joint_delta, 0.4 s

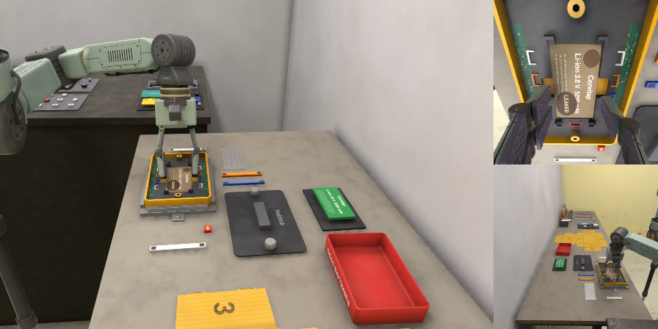R joints -94 88 76 130 70 93 52, 537 118 54, 0 -26 -97, 100 0 0, 57. Torso joints 615. Base. Camera 566 -630 459, 14 87 -47, 99 -14 3

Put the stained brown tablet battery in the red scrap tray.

R499496507502507497501500 B500500500
